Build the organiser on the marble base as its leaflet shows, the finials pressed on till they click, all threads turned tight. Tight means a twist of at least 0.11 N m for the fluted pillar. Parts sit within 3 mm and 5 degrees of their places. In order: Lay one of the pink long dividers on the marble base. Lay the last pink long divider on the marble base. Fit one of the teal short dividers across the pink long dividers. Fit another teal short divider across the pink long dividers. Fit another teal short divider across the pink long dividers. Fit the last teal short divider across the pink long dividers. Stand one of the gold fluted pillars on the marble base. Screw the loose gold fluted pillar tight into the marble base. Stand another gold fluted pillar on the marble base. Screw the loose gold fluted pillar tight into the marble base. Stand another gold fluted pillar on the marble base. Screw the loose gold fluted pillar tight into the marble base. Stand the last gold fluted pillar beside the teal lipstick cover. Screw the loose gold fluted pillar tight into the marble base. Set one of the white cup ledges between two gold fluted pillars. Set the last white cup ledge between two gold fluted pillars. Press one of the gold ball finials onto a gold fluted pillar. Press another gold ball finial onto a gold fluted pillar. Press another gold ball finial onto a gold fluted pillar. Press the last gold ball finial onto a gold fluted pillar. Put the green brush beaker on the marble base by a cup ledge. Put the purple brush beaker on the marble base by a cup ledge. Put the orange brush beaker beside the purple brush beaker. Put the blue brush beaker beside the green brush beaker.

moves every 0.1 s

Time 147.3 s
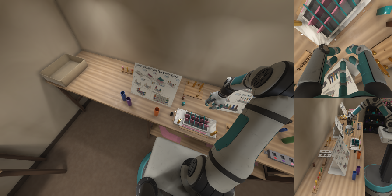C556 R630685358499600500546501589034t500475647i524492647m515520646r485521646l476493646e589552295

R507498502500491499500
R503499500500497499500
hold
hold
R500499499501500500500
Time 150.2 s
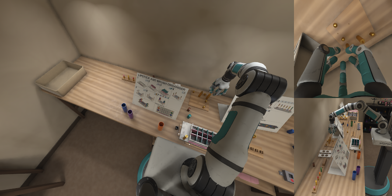C556 R644680389499600499542501591034t500475647i524492647m515520646r485521646l476493646e597573310

R509511520
R504512508501500499500
R501508501
hold
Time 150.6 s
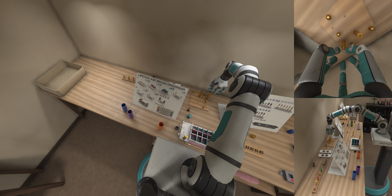C556 R647685394500600500542500591034t500475647i524492647m515520646r485521646l476493646e598582314

R500501499
hold
hold
hold
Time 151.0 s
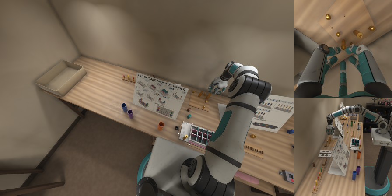C556 R647685395500600500542500591034t500475647i524492647m515520646r485521646l476493646e598582314

R499511499
R497523499
R497530499
R499528499
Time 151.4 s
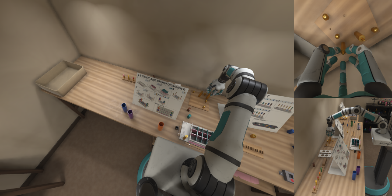C556 R646693395500600500542500591034t500475647i524492647m515520646r485521646l476493646e599586316

R499524499
R500518499
R500510499
hold
